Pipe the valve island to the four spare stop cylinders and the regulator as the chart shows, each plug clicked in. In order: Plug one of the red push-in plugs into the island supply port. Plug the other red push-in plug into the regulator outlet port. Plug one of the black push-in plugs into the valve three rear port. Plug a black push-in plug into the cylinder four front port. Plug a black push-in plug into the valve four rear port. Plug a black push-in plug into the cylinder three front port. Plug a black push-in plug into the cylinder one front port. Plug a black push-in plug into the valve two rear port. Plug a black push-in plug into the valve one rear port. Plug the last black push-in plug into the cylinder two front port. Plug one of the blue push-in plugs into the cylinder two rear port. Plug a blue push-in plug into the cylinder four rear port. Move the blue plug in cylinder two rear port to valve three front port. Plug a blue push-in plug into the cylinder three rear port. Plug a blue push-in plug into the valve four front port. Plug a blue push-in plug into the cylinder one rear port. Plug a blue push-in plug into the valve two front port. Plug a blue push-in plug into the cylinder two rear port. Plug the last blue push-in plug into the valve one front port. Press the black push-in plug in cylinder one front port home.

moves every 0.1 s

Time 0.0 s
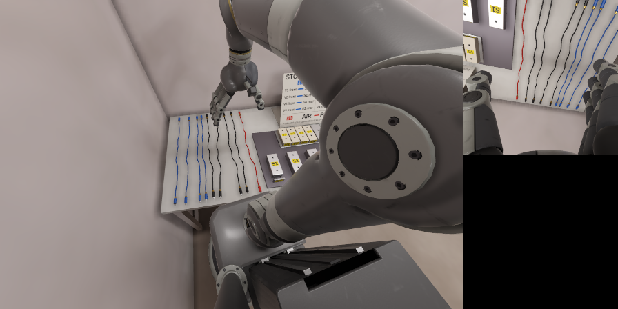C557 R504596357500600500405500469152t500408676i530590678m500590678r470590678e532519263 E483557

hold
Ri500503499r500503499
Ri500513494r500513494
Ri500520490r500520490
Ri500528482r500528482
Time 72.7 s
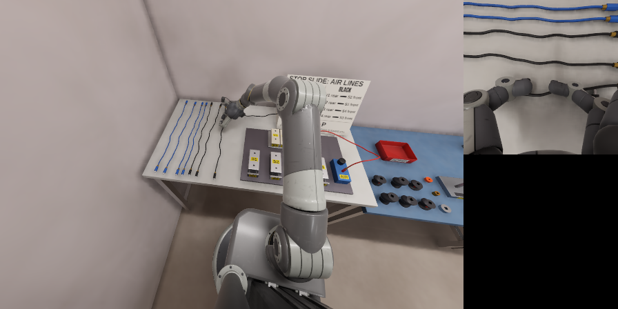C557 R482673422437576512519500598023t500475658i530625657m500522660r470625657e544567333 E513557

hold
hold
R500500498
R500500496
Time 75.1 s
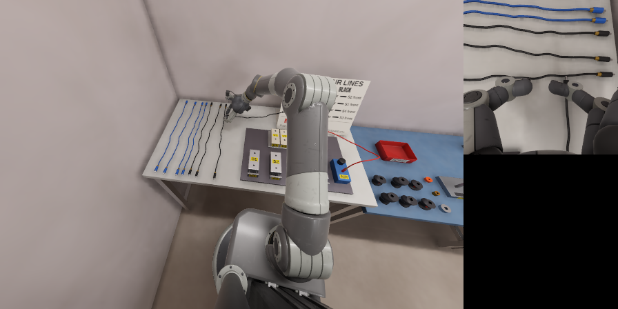C557 R491664425440579513515496599023t500475658i530625657m500522660r470624657e546561329 E513557

R530499534502498497500
R526502529502499497500
R520504522502499497500
R513506516502499498500
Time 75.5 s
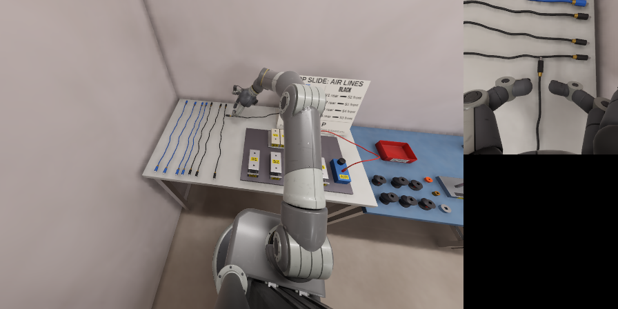C557 R502665437443581513513493599023t500475658i530625657m500522660r470624657e548572335 E513557

R506505508
R502502503
hold
hold
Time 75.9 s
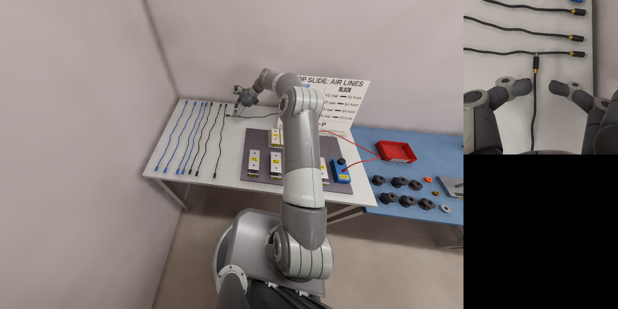C557 R503666438444581513513492599023t500475658i530625657m500522660r470624657e548574337 E513557

R494504500
R488509500
R483516500500501501500
R483520500
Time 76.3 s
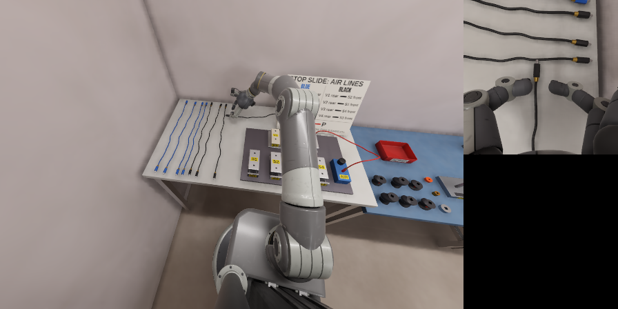C557 R497671438443581514513493599023t500475658i530625657m500522660r470624657e546576338 E513557

R487520499
R492517500
R496512500
R499508500
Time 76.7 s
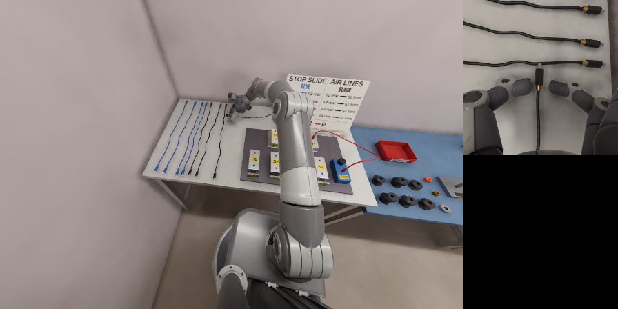C557 R494678438443581514514492599023t500475658i530625657m500522660r470624657e544580339 E513557

hold
hold
R500501500
Rt500504500m500496500
Rt500505500m500495500
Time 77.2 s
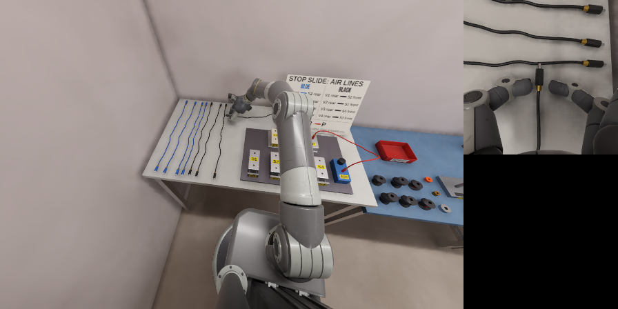C557 R494678438443581514514492599020t500477658i530625657m500520660r470625657e545580340 E513557

hold
Rt500504500m500495500
Rt500503500m500495500
Rt500503500m500495500
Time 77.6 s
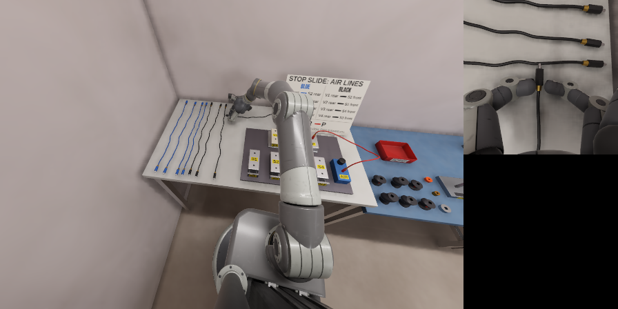C557 R494678438443581515514492599010t500481658i530625657m500515660r470625657e545580339 E513557

Rt500504500m500495500
Rt500504500m500495500
Rt500501500m500499500
Rt500502498i500499501m500495497r500498502
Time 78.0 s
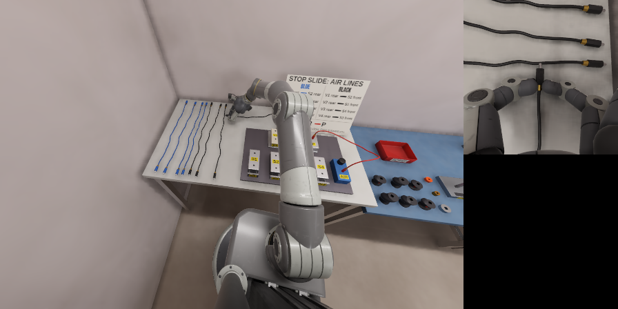C557 R494678438443581514514492599006t500483658i530625657m500512661r470625657e545580339 E513557

R500500500i500497502r500496504
R500497500t500503498i500497503m500494497
R500492500i500497502
R500487500t500504498i500495504m500494497
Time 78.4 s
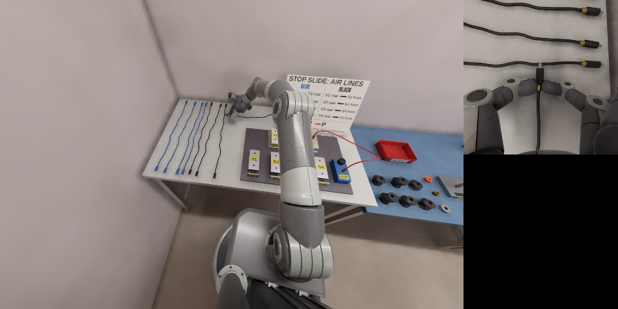C557 R494676438443581514514492599005t500483658i530621660m500511660r470621660e545579339 E513557

R500483500t500505498m500493497r500498502
R500484499i500493506m500492496r500497503
R500487500t500506497i500492506r500495504
R500493500m500490495r500495504
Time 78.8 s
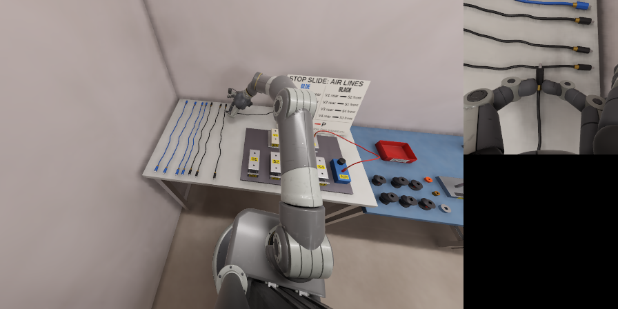C557 R494669438443581514514492599005t500483658i530613667m500511660r470617663e544576338 E513557

Rt500507496i500497502m500489494r500496503
Ri500496502r500495504
R500499500t500508496i500495503m500488493r500495504
Ri500494504m500487493r500495503
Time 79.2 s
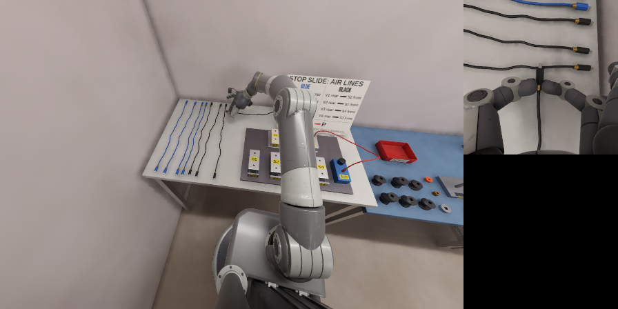C557 R494669438443581514514492599005t500483658i530608670m500511660r470612667e544576338 E513557

R500499499t500509495i500493504m500486492r500497502
R503494497500501500500i500494504r500498501
R507486493r500495503
R515478485501502499500i500496502
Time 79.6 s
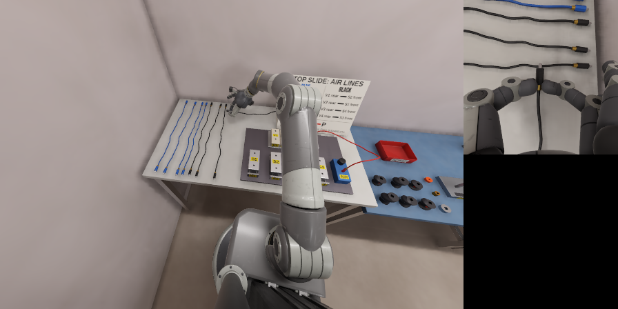C557 R496665436443581515515492599005t500483658i530602674m500511661r470607670e545572336 E513557

R522475476501504499500i500498500r500494503
R528472470501505499500t500510494i500499500m500484490r500495503
R531472468501505499500t500511493i500498501m500482489r500495502
R532473467501505498500t500512493i500497501r500496502
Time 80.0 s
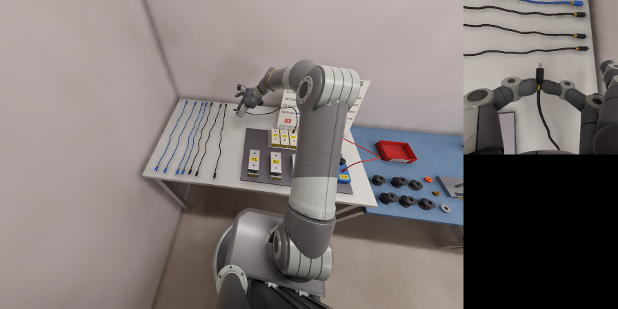C557 R509653423446581522523489597005t500483658i530599675m500511660r470601674e551553323 E513557

R532474466500505498500t500513493i500498501m500481488r500498501
R532475465500504498500t500513492i500501499m500480487r500499500
R533476466500504499500i500504498m500479487r500501499
R533476466500504499500t500514491i500504498m500478486
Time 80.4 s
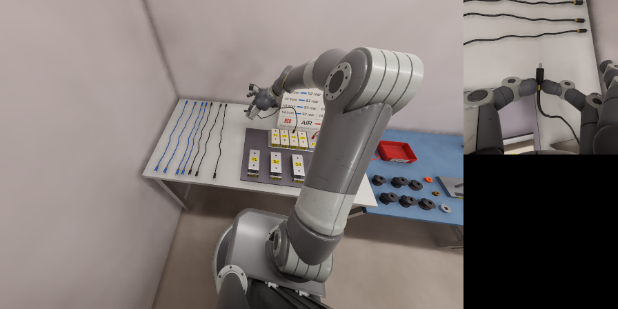C557 R523643408450582528530487594005t500483659i530599674m500511661r470599674e555538306 E513557

R533476466500504499500m500478485r500502499
R533477466500503500500t500515491m500477485
R534478466500502500500
R535478466501502500500t500516490m500476483r500499500
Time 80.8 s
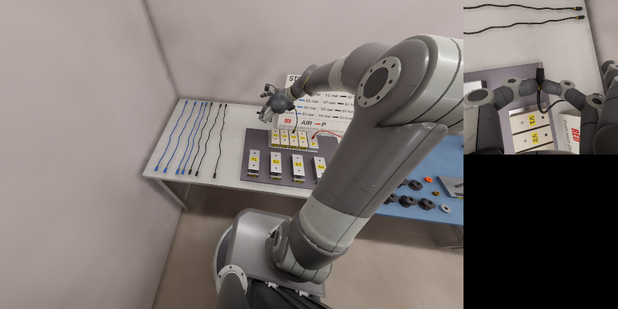C557 R538633393452582532535485592005t500483659i530601673m500511661r470601673e557528289 E513557

R534478465501502500500i500499500m500475483r500499501
R535479465500502501500
R535479466500501501500t500517489i500498501m500474482r500498501
R536480466500501501500t500517488i500498501m500473480
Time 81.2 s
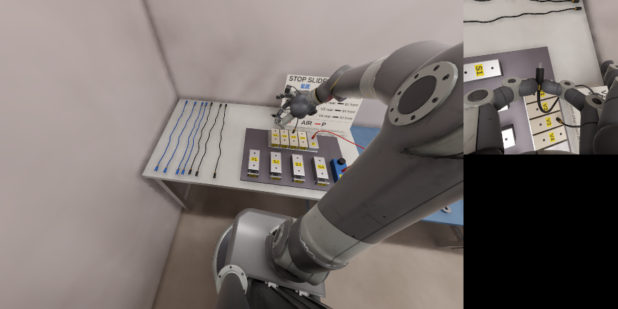C557 R553623378452580535538483591004t500483659i530599674m500511661r470599674e555522273 E513557

R535480466500501501500
R535480466501500502500t500518488i500497501r500498501
R536480466501500502500t500519487i500497501m500472479r500498501
R537481465500500502500
